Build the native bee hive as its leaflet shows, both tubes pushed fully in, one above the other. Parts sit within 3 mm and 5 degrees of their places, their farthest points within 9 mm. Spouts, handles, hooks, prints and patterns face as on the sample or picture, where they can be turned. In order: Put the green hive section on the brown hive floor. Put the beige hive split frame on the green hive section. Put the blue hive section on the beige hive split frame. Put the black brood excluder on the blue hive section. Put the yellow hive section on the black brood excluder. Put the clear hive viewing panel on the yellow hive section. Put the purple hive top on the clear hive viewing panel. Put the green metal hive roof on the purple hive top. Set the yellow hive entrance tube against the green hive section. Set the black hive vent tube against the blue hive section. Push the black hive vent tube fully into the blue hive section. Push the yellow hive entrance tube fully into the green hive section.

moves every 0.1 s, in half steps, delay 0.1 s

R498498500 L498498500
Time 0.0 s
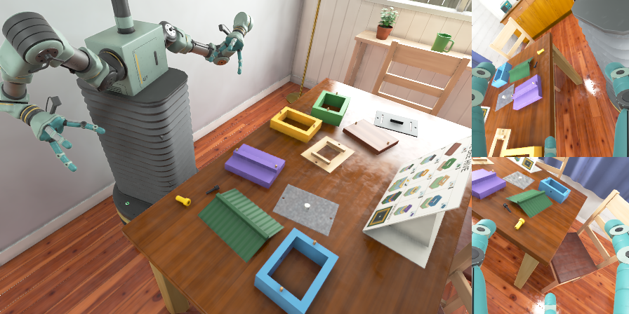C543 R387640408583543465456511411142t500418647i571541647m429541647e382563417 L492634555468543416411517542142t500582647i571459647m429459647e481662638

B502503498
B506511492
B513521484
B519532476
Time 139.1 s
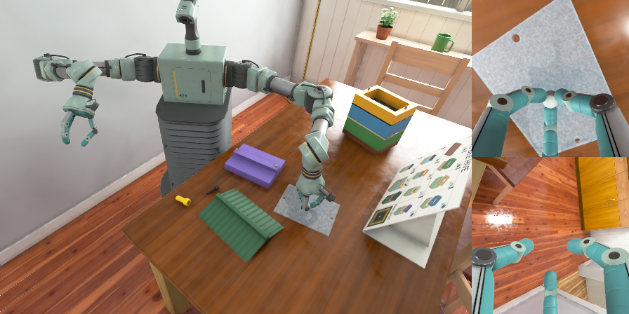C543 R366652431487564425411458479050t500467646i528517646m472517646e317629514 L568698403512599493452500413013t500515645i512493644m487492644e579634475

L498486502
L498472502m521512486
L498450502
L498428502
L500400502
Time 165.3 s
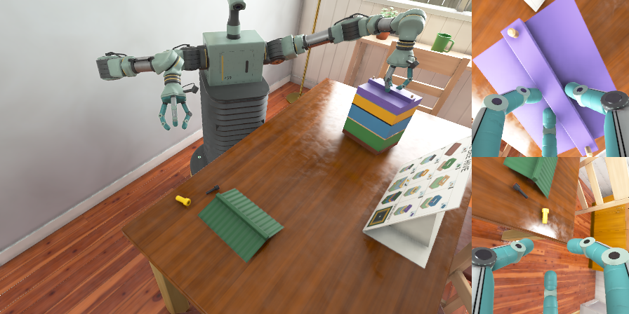C543 R448652456511564424422458453050t500467646i528517646m472517646e376629520 L662637507505599485415496448036t500532647i518487645m481488644e632602577

Li513495502m489495502
Lt500500499
Li502500500
Lm498499501
L498496502m497498501
hold
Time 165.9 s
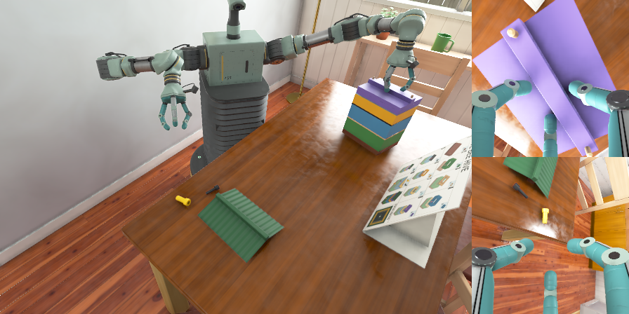C543 R448652456511564424422458453050t500467646i528517646m472517646e376629520 L662636507505599485415496448054t500535646i531483646m470483646e632602577

hold
L498492502
L499484504m497498500
L497472505m498499500
L497460505m501500500
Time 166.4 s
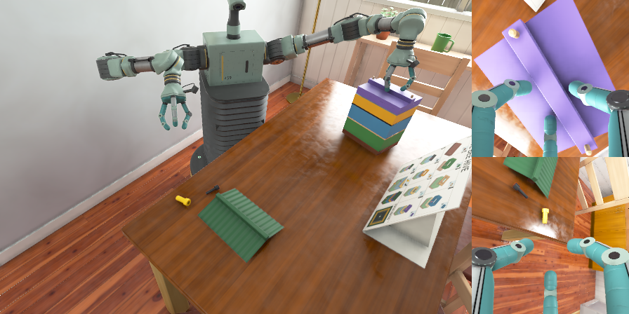C543 R448652456511564424422458453050t500467646i528517646m472517646e376629520 L662635507505599485415496448056t500535646i531483646m468481647e632601576

L495444505499494496500
L495432507496488490500
L495430507496482488500
L495436505496482488500
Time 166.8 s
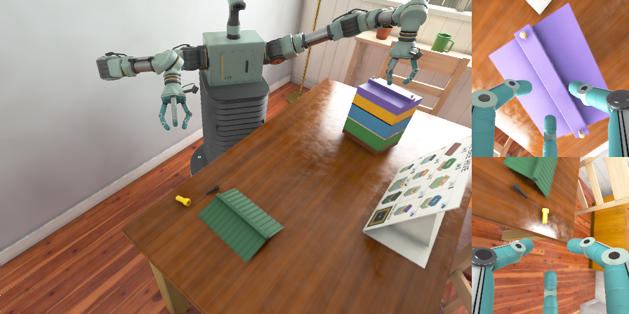C543 R448652456511564424422458453050t500467646i528517646m472517646e376629520 L662626508509598484417499444055t500535646i531483646m469482647e629596576

L497454505496486490500
L496474503
L498488502
hold
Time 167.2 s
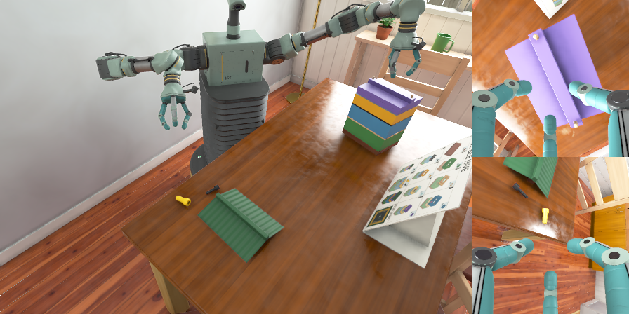C543 R448652456511564424422458453050t500467646i528517646m472517646e376629520 L662620508514598484421501439055t500535646i531483646m470482647e627593576

hold
hold
B501499499
B507493490
B516483474
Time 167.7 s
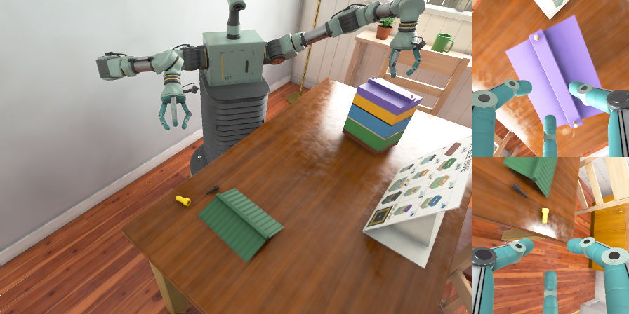C543 R447651456510564424422458454050t500467646i528517646m472517646e374629520 L661620506514598483421501439055t500535646i531483646m470482647e626593573

B527472457
B535463445
B540458437
B540456435
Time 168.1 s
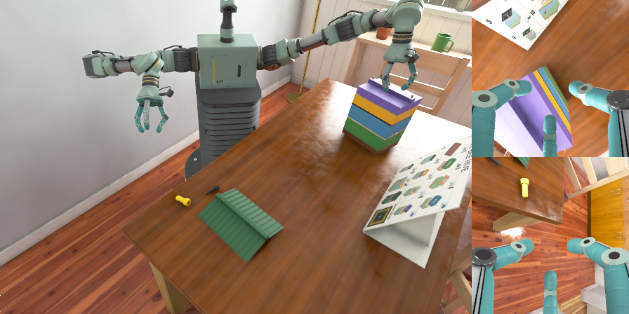C543 R409653447497565424415459468050t500467646i528517646m472517646e353629523 L629621459511598482411501454055t500535646i531483646m470482647e610593538

B538459438
B532465448
B524474461
B513485478
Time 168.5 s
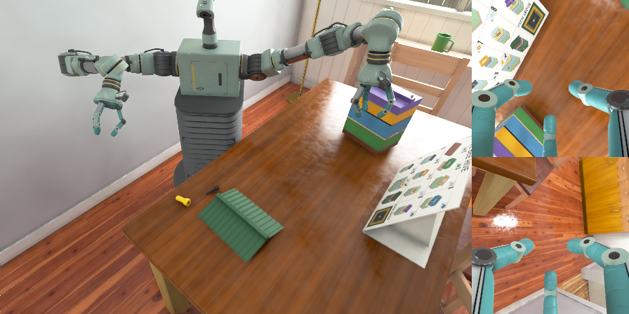C543 R381653446488565425411459479050t500467646i528517646m472517646e332629530 L600620430509598480406502466055t500535646i531483646m470482647e589593507

hold
hold
hold
hold
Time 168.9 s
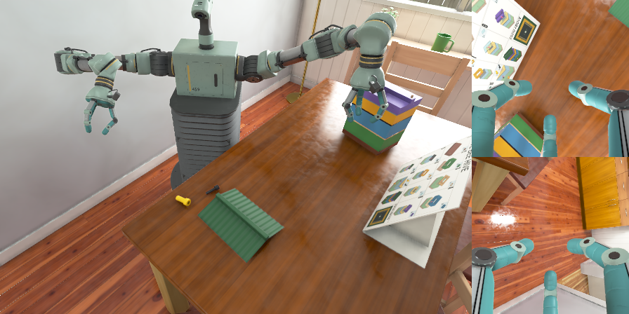C543 R380651448487564424411458480050t500467646i528517646m472517646e330628530 L599620429508598480406501467055t500535646i531483646m470482647e587593504

hold
hold
hold
hold
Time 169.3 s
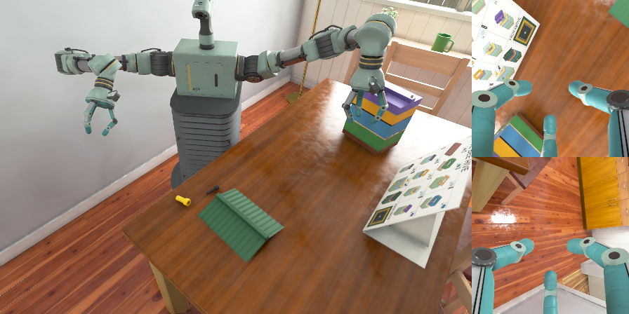C543 R379652447487565425411459480050t500467646i528517646m472517646e330629530 L597620428508598480406501467055t500535646i531483646m470482647e586593504

hold
hold
hold
hold
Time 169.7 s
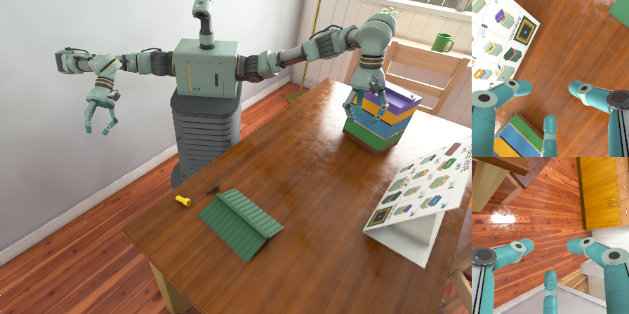C543 R379652447487564425411458480050t500467646i528517646m472517646e330629530 L598620428508598480406501467055t500535646i531483646m470482647e586593504

hold
L481508497498498498500t500497500i496502500m504503500
L460522488498496498500t500489500i490506500m510507500
L427542477495492495500t500489500i490506500m510507500
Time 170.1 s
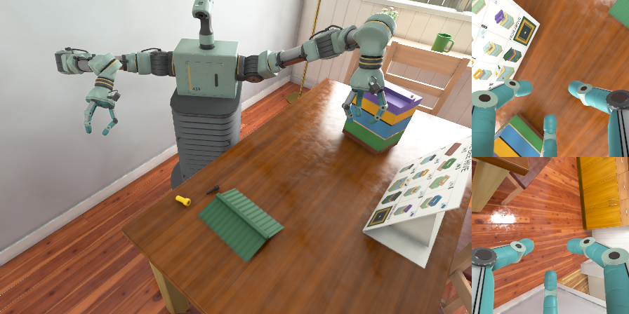C543 R379652447487564425411458480050t500467646i528517646m472517646e330629530 L596622428509597479406501466047t500532646i528484647m473484647e587594504

L406556467495488493500i493503500m503502500
L388566461493486493500t500495498i492504497m509505497
L382570460491484493500t500498500i497501500m503501500
L378570459489484494500t500496498i494504497m508504497
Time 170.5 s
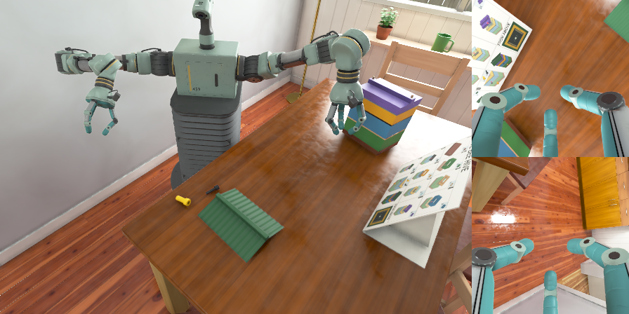C543 R379652447487564425411458480050t500467646i528517646m472517646e330629530 L580631421514596477409504460027t500523645i518489645m482490646e587598500

L376572459489484492500t500488496i485509493m515508493
L376572459489484492500t500500501i499501500m502501500
L376572459489484494500t500495498i493504497m508505496
L378572459489484494500t500506504i509495505m491495505
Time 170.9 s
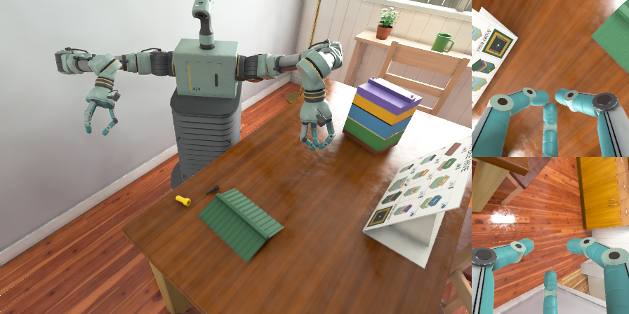C543 R379652447487564425411458480050t500467646i528517646m472517646e330629530 L561643414521594473413506451013t500518645i512493643m489494643e581602491

L378572459489484494500t500504502
L378574459489484494500
L378574457489484494500m496498501
L378574457489484494500
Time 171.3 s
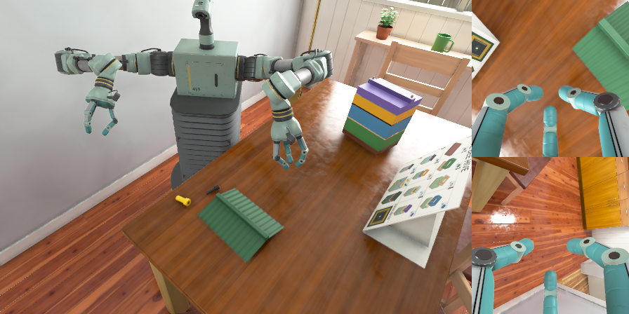C543 R379652447487564425411458480050t500467646i528517646m472517646e330629530 L539656406528591470419506442026t500522647i518490647m482490647e570605480

L378572457487486494500
L378572459487486494500
L380574459487486494500
L386578460487486494500
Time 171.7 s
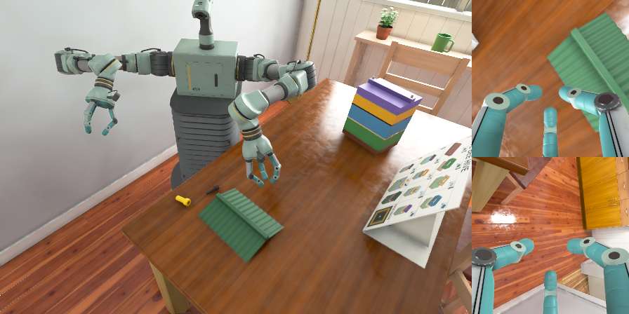C543 R379652447487564425411458480050t500467646i528517646m472517646e330629530 L522667400534588467423505436027t500522647i518490647m482489647e553611469

L396582460487486494500
L424578466489490496500
L453570473493492497500
L479546485496496499500
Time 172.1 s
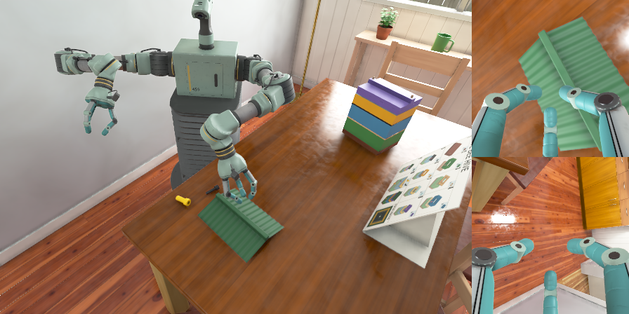C543 R378652447487565425411459480050t500467646i528517646m472517646e330629530 L508679394539585465428504431027t500522647i518490647m481489647e537620462

L493524493
hold
hold
hold
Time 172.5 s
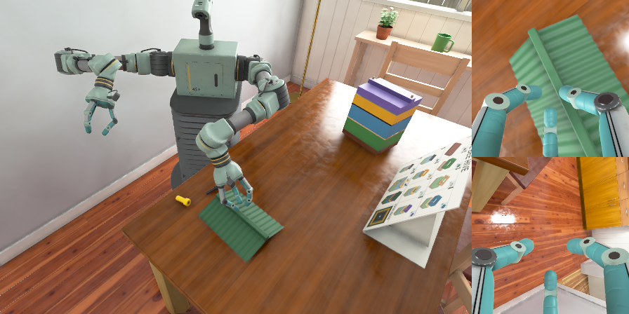C543 R379652447487564425411459480050t500467646i528517646m472517646e330629530 L507683392539585464428504430027t500522647i518490647m481489647e535622462

hold
hold
hold
L506498501
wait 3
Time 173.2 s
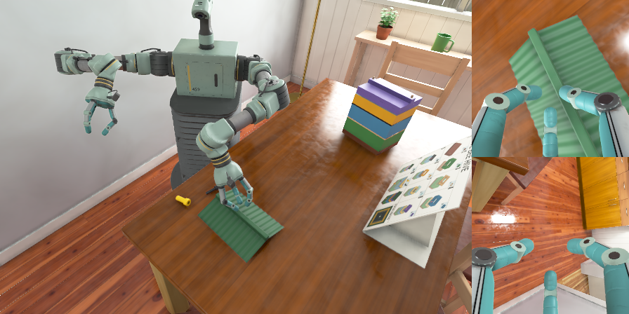C543 R379652447487564425411459480050t500467646i528517646m472517646e330629530 L507683392539585464428504430027t500522647i518490647m481489647e535622462

hold
Lt500512500i494503501m506503501
hold
Lt500512500i494503501m506503501
Li493504499m507504500
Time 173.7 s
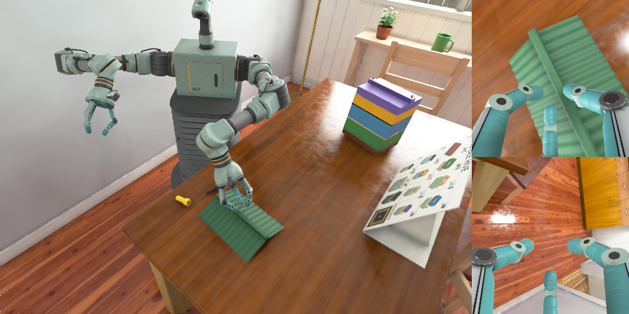C543 R379652447487564425411459480050t500467646i528517646m472517646e330629530 L508683392539585464428504430028t500532647i514492648m486492648e535622462

Li493504499m507504499
hold
hold
hold
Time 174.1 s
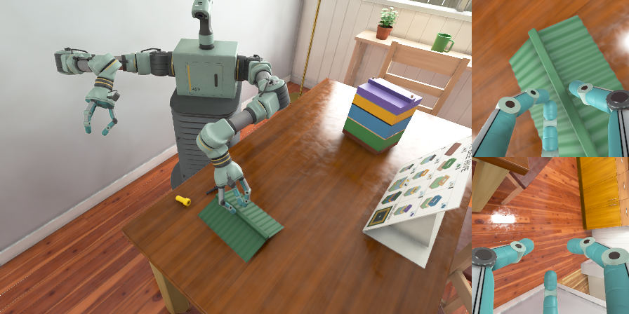C543 R379652447487564425411459480050t500467646i528517646m472517646e330629530 L508683392539585464428504430020t500536647i507496647m493496647e535622462

hold
L506512501
L508524499
L512536496
L511538494
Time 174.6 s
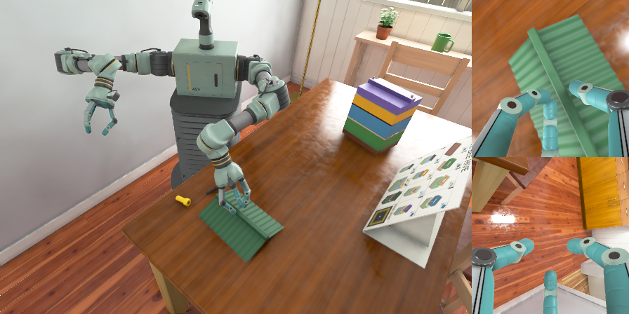C543 R379652447487564425411459480050t500467646i528517646m472517646e330629530 L508685392539585464428504431019t500536647i507496647m493496647e536624461

L511536494
L509528494
L508518499
L504508499
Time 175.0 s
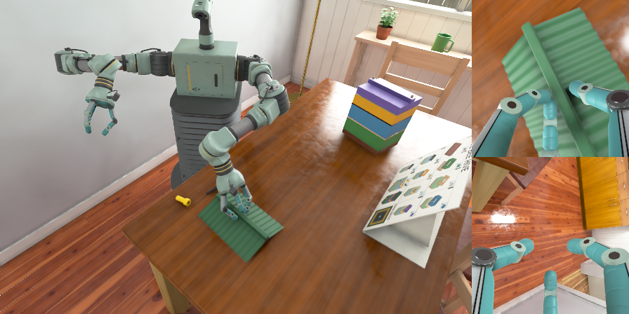C543 R379652447487564425411459480050t500467646i528517646m472517646e330629530 L509691391539585464428504430019t500536647i507496647m493496647e536628461

hold
Lm499500500
Lm498500500
Lm497500501
Lt500490501m496500502
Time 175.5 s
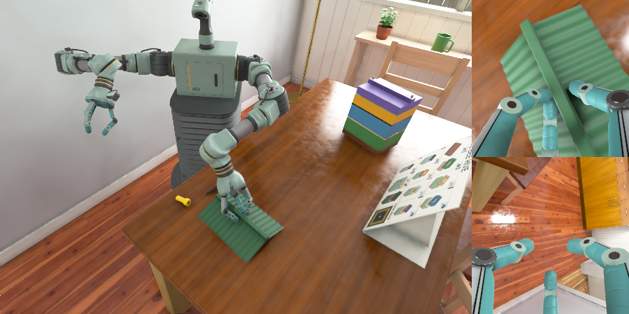C543 R379652447487564425411459480050t500467646i528517646m472517646e330629530 L510692390539585464428504430018t500536647i508496647m494496646e536628461

Lm495499503
Lt500489501m494499504
Lt500488499
Lt500487498m494498503
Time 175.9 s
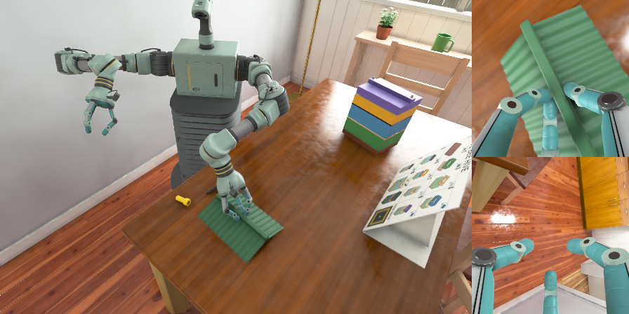C543 R378652447487564425411459480050t500467646i528517646m472517646e330629530 L509691390539585464428503431013t500527649i508496647m494495647e536628461

Lt500485497m493499503
Lt500483495m492502502
Lt500481492i498502498m491506501
Lt500478489i498504497m492508500
